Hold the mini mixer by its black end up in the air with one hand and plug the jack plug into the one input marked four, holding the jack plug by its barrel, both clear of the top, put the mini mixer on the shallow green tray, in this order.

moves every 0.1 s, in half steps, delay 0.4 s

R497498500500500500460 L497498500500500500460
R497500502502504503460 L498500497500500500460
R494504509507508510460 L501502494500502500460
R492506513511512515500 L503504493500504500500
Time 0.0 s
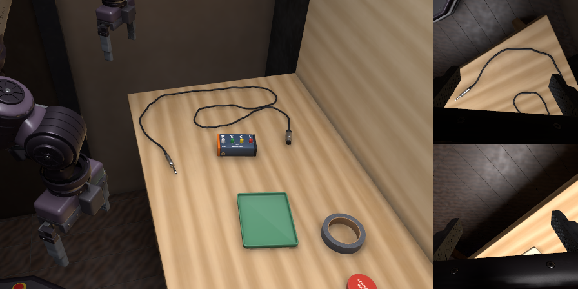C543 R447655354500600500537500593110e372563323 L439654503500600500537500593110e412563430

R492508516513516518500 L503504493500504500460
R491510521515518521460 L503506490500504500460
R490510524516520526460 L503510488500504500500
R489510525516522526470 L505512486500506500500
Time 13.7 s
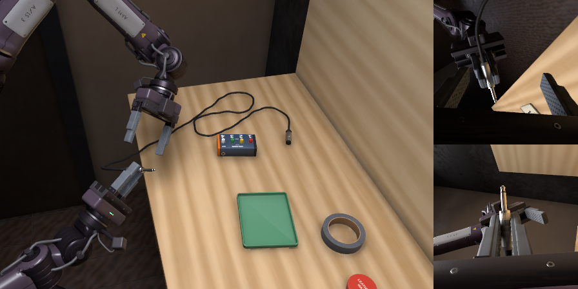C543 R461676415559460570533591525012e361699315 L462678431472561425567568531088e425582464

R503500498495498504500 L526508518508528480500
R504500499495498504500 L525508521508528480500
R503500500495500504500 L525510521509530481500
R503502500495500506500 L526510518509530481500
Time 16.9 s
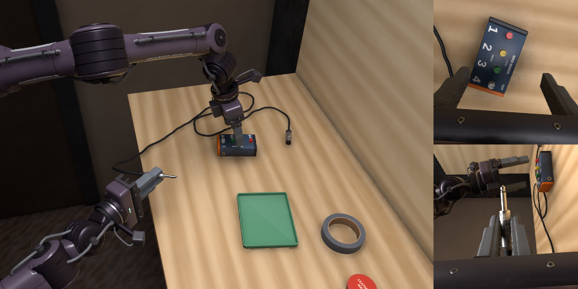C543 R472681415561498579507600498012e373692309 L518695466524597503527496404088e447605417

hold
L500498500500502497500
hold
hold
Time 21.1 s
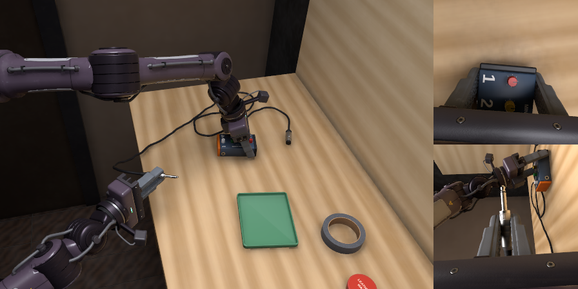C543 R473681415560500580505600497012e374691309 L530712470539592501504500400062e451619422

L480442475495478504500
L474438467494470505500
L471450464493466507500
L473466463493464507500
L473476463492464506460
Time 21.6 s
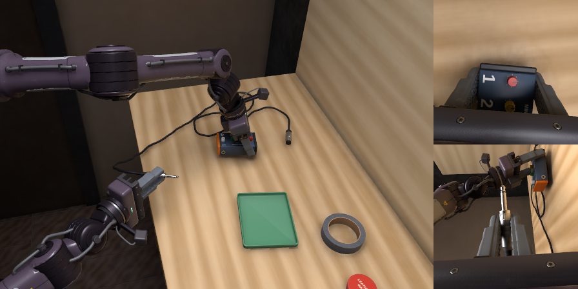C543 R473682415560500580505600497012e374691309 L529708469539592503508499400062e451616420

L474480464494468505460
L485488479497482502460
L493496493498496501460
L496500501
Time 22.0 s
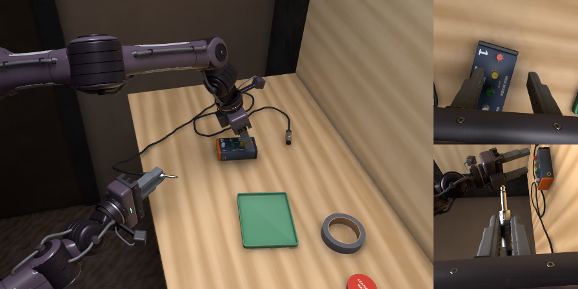C543 R472681415560500580505600497012e374691309 L524697461533594507533495406052e446606411

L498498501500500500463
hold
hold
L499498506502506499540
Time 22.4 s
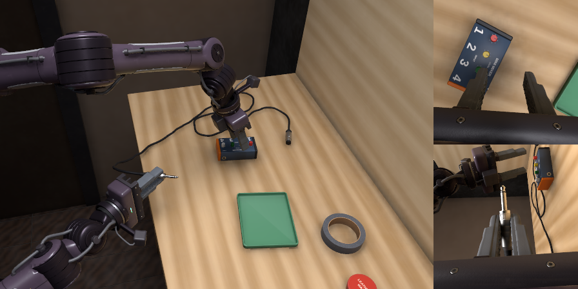C543 R473681415560500580505600497012e374691309 L521695457530595508547493412029e444603407

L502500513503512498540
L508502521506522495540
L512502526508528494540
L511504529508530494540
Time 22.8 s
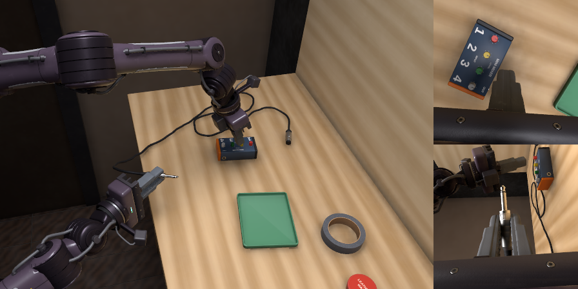C543 R473681415560500580505600497012e374691309 L521695457530595508547493412000e444603407

L511504529508530494540
L509502523508524494540
L503500515505516496540
L500498507502508496527
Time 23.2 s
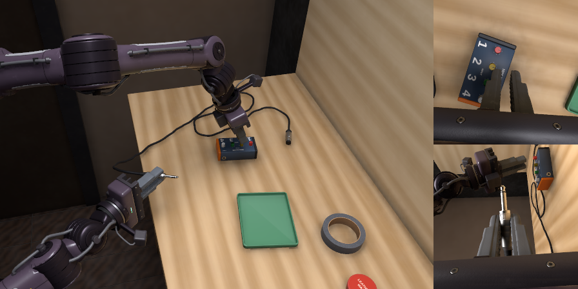C543 R473681415560500580505600497012e374691309 L523696462534594507530496405025e446606411

hold
L496496498500500500500
L498496497
hold
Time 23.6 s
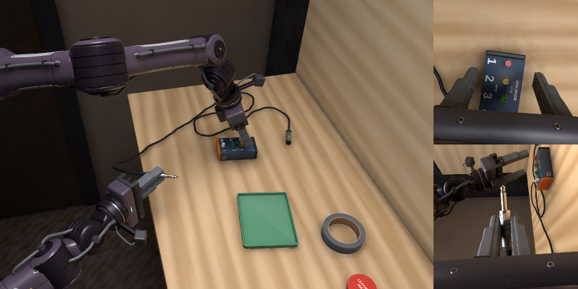C543 R473681415560500580505600497012e374691309 L526697467538592506514500401082e448609413

L499500498
L504510499500502500500
L510524500500506500500
L511542502
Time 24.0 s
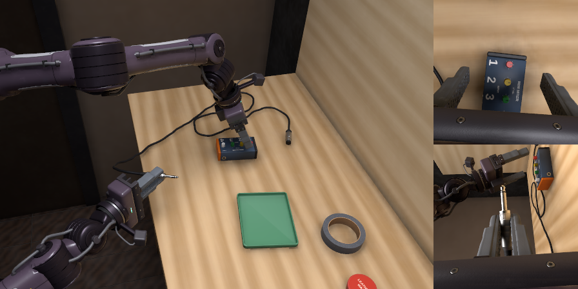C543 R473681415560500580505600497012e374691309 L526697467539592506514500401088e448609413

L510552500
L507544500
L504528499
L502518499
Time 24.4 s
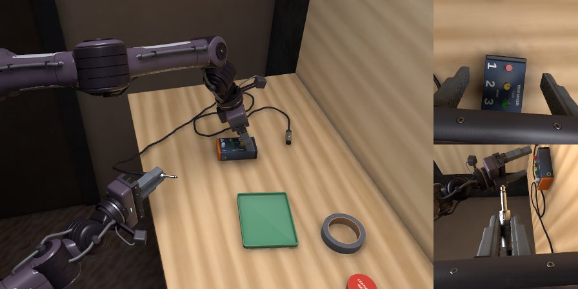C543 R473681415560500580505600497012e374691309 L527700467539592505512500401088e449611415

L499514498
hold
L499500498
hold
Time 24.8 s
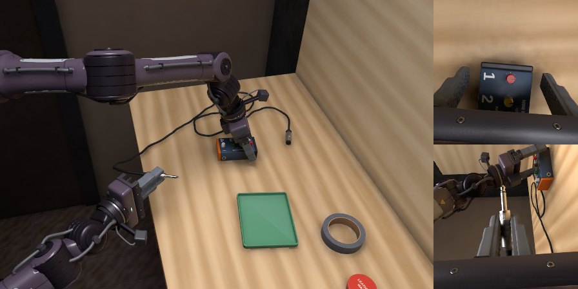C543 R473681415560500580505600497012e374691309 L530710467539592504511500401088e451618418

hold
L496496498500500500460
L496496498500500500460
L497496500500500500460
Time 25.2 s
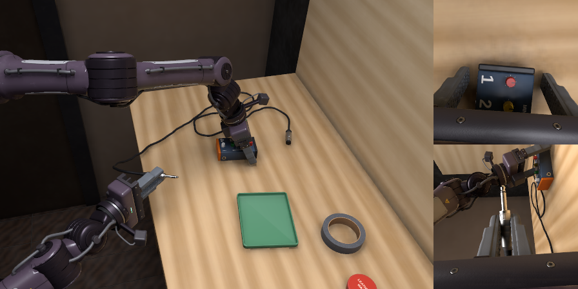C543 R473681415560500580505600497012e374691309 L530712467539592504511500401088e451619418

hold
L497498500500500500460
L496498498499500498460
L496498498499500498490
L496498498500500500490
L496498498500500500490
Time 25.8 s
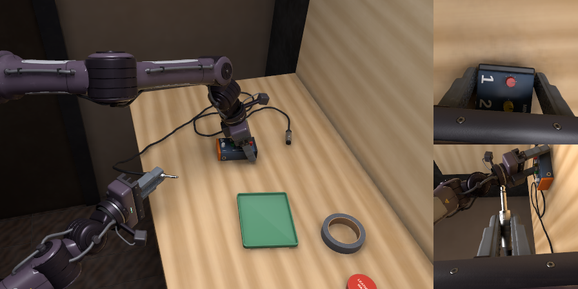C543 R473681415560500580505600497012e374691309 L530712467539592504511500401062e451619418

hold
hold
hold
hold
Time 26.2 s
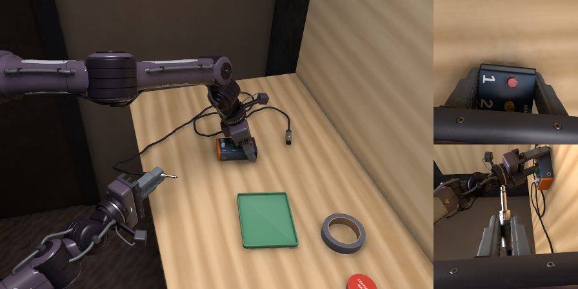C543 R473681415560500580505600497012e374691309 L530712467539592504511500401062e451619418

L494480495498496501500
L489462488498488501500
L484444477497480502500
L476438470494474505500
L473446465494468505500
L471462464494466505500
L473474463493466507500
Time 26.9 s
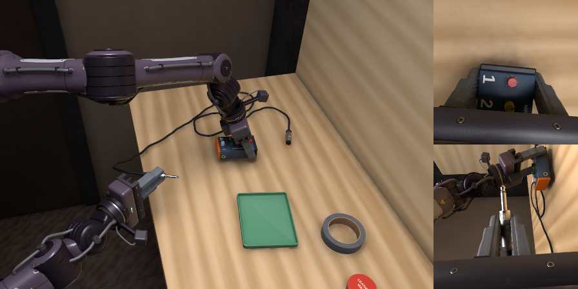C543 R473682415560500580505600497012e374691309 L529707466538592506517499402062e449613414

L474478464493466507500
L474480464492466506500
L472480461492466506500e483472487
L470480462492466506500
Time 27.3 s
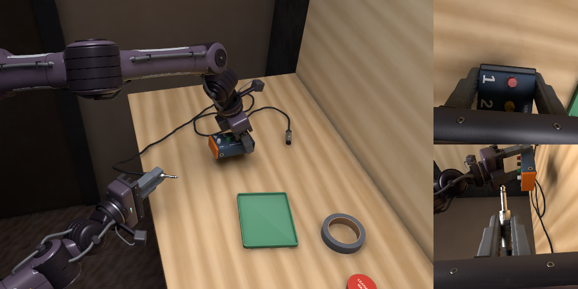C543 R473681415560500580505600497012e374691309 L523697458533594509541495409062e444605406

L470480462492466506500
L473482463494466505500
L473482463494466505500
L472484461492468506500
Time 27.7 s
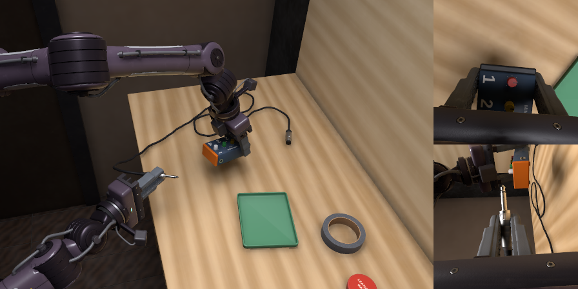C543 R473681415560500580505600497012e374691309 L518693450526596511564492423062e440599402

L472482461492468506500
L472482461492466506500
R499498498 L471482464493466507500
R507494500497502500500 L473482463492466506500
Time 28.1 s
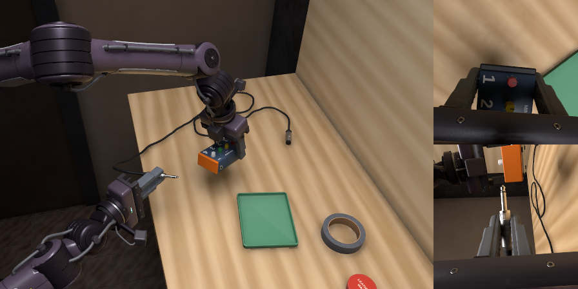C543 R473681415560500580505600497012e374691309 L512690442519597512582491443062e436594398

R518490502494504499500 L476482463492470506500
R528486502493506500500 L480486472494476505500
R533484501491506501500 L484490482497484502500
R520488500 L490494490498492501500
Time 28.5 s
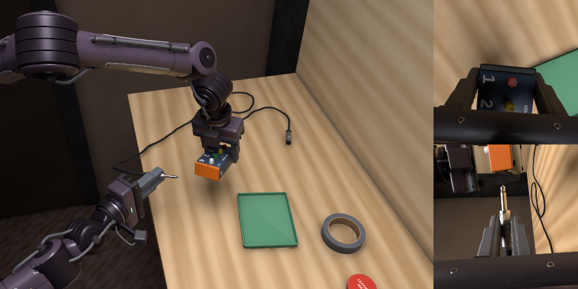C543 R473681415560500580505600497012e374691309 L507687435512599511593492464062e433590397

hold
hold
hold
R497498500
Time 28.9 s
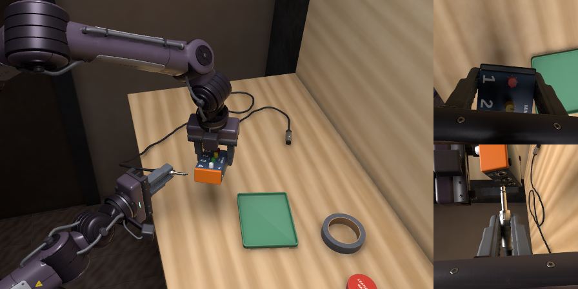C543 R480679416563504577504599491012e380688312 L503685428507599509598494483062e430586397

hold
L497498500
L497498500
L497498500
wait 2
R503496498
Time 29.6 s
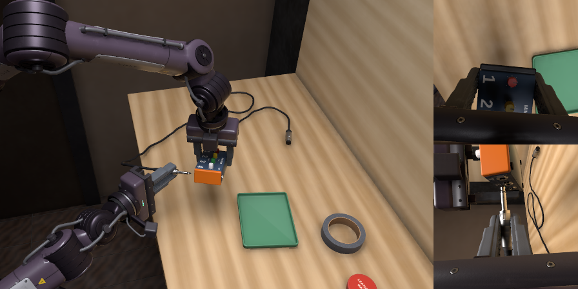C543 R480679416564505577504599491012e380688312 L503685428507599508598494483062e430586397

R509496496
R509498496
R509498496
R510496497
R512496496
R505496496
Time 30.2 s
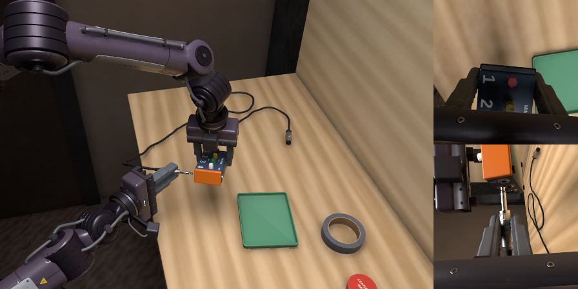C543 R482679415564505577504599491012e381687312 L503685428507599508598494483062e430586397

hold
hold
R505498496
R514498495
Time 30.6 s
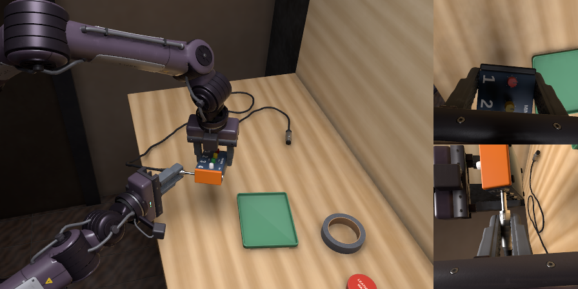C543 R484679415563505577504599491012e383686313 L503685428507599508598494483062e430586397

R517498493499500498500
R520496490497498500500
R520496490487496502500
R518498487474496504500
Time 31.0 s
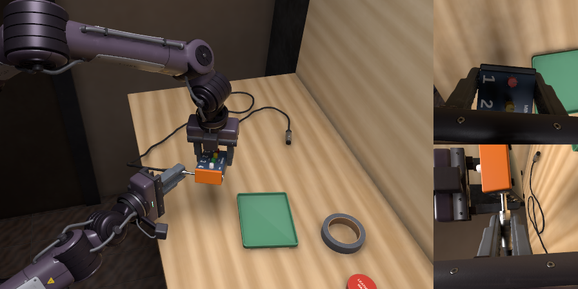C543 R486678415563504577504599491012e383686313 L504685428508599509599494484062e430586397

R518498487466498505500
R516498488464500504500
R515498489464502504500
R514498492468504503500
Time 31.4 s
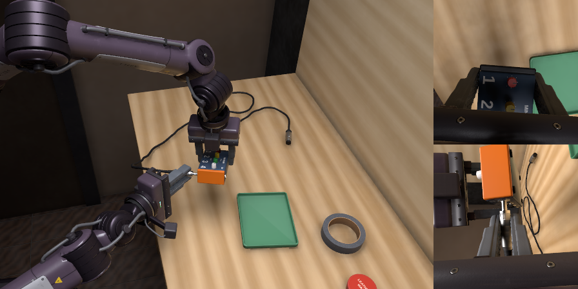C543 R489679414560514579504598480012e389680311 L504684429508599508599494486062e430586398

R513496493493504500500
R511494495520502498500
R511494495535502497500
R509492496536502496500
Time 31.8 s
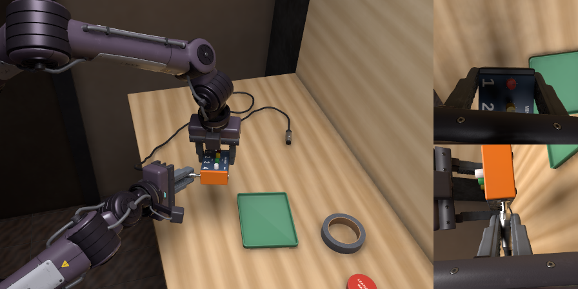C543 R490679413557536574501589455012e396670310 L505684429508599508599494486063e430586398

R509492496536500496500
R509494496535500497500
R508494494523502498500
hold
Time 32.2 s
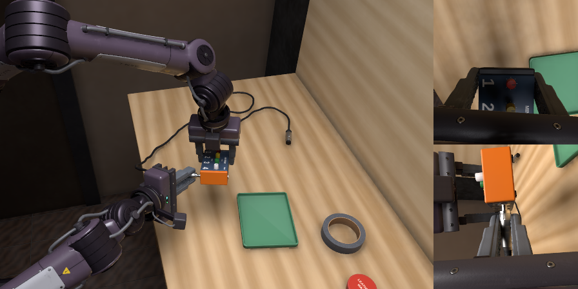C543 R490679412557520580503597474012e392676311 L505684429508599509599494486063e430586398

hold
R508496494484502499500
R511498495470502497500
R511498495466502497500
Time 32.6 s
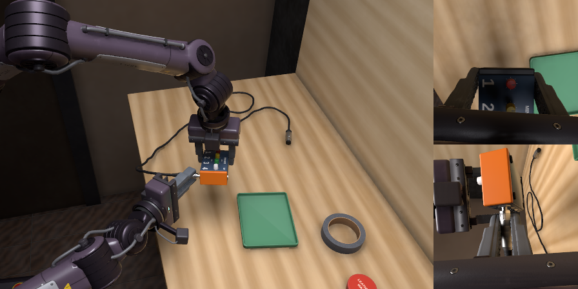C543 R491678412555505583505599491012e389680312 L504684429508599509599494485063e430586398

R509498496464504499500
R511496495464504501500
R511496495467504502500
R511496495480504500500
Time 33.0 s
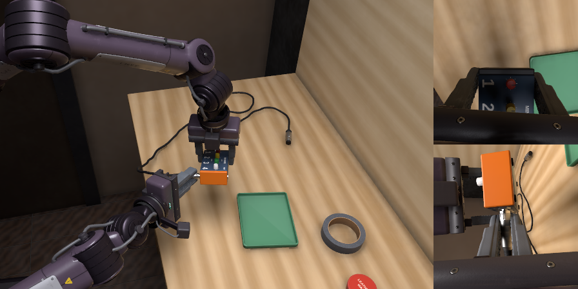C543 R492679412555519581506596473012e393675310 L504684429508599508599494486063e430586398

hold
hold
R494496499501508494500
R482498503500512493500
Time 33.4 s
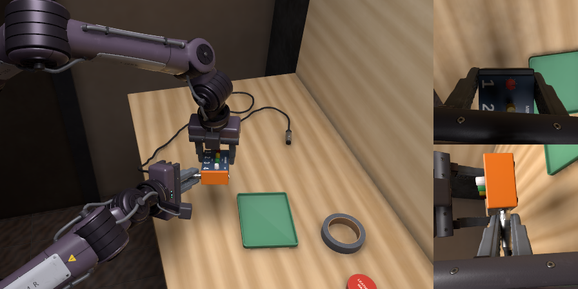C543 R493679412555538574504588452012e399667310 L505684429508599508599493486063e430586398

R477498509502514496500
R478496511503514500500
R480498510501512502500
R480498507501508502500
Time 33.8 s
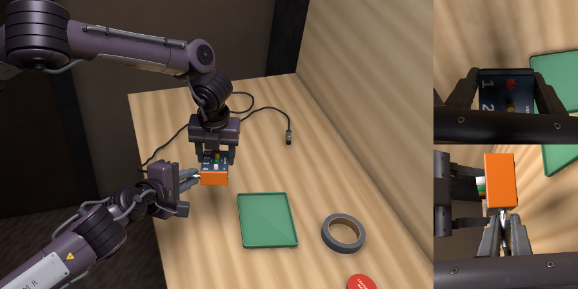C543 R492679412558537572504588452012e398668310 L504685428508599508598494484063e430586398

R484498504
hold
hold
R498498501500496500533
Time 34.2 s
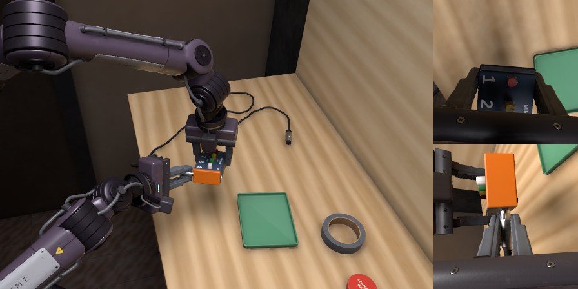C543 R488679414566537565497588453012e395672311 L503685428507599508598495481062e430586397

R503498498501494502500
R489492485
R472482471
R453472452500498500500 L502496496500504500500
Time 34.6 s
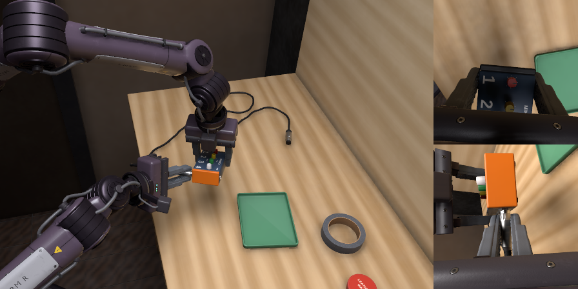C543 R488679414566537565497588453012e395673311 L503685428507599508598495481062e430586397

R446468445 L507498493502510499500
R458476456e477512465 L516504488502518496500
R474486474 L527506486504526495500
R487494489 L534510485506532495500
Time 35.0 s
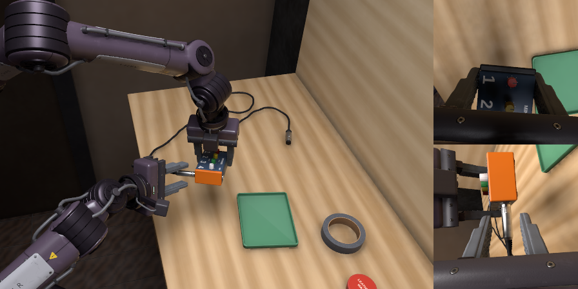C543 R485677410564537567498588453041e394673308 L504685428507599508598494483062e430586397

L536510484508534494500
L534508483508534494500
L535506480507536493500
L535508480507536493500
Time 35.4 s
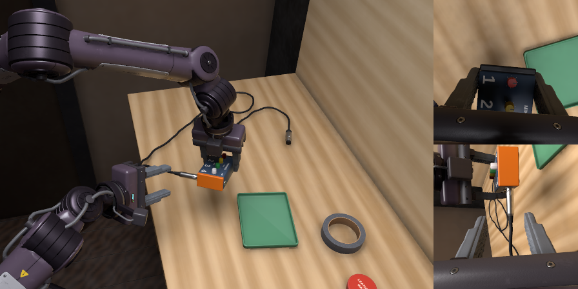C543 R478672402564537568498588453045e389675299 L509686426511599510594493467062e431589396

L536510481508536494500
L536508481506534495500
L536508481505534494500
L536508481507536493500
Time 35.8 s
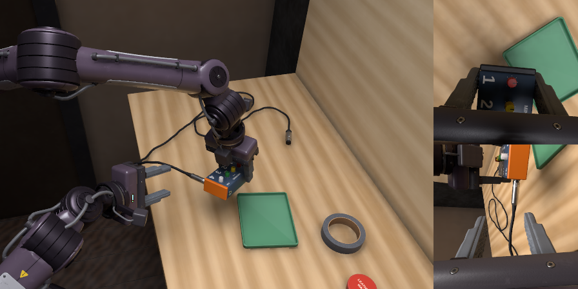C543 R478672402564537568498588453045e389675299 L519690422520597512579491439062e434596393

L535508480508536494500
L535508480508534494500
L535510480507534493500
L535508480505536494500
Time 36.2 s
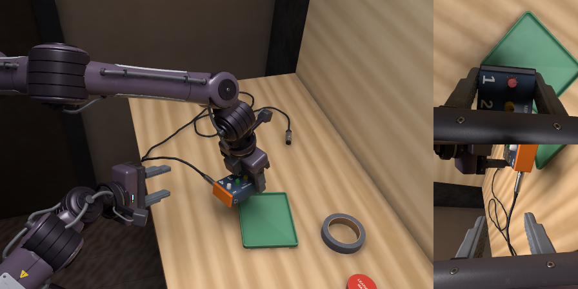C543 R478673402564537568498588453045e389675299 L526692418526596511562492422062e436601393

L535508480506536495500
L533508481508534494500
L532508482508532494500
L523504484505526496500
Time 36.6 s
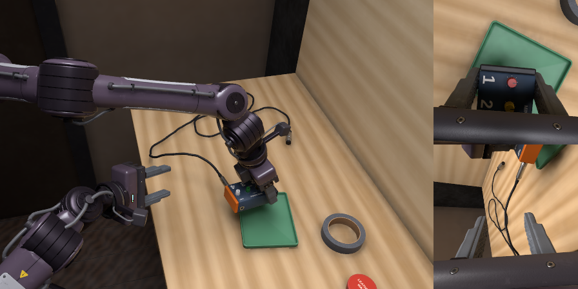C543 R478673402564537568498588453045e389675299 L535695414533594509538495408062e439607393

L513502488503518498500
hold
L499496498
hold
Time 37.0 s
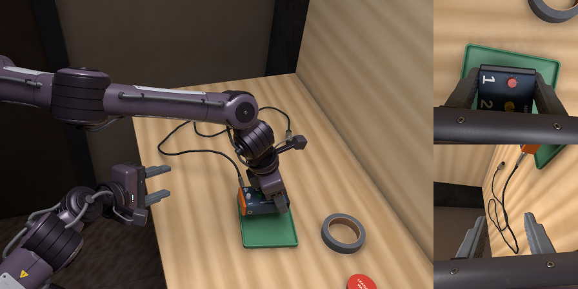C543 R478673402564537568498588453045e389675299 L543698410538592505514500401062e442613396

hold
hold
hold
L493496497
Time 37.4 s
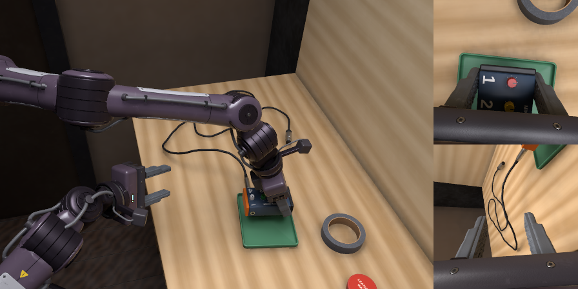C543 R478673402564537568498588453045e389675299 L545698409539592504508501400062e444615397

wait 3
L498508497500502500500
L500522493
L501536492499502498500
L500542493499502498500
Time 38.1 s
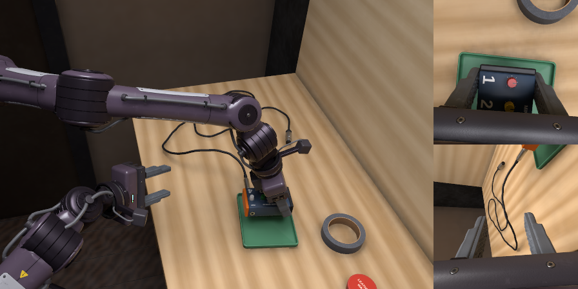C543 R478673402564537568498588453045e389675299 L545698409539592504508501400062e444615397

L496534495
L496520498
L496512501
L496510501
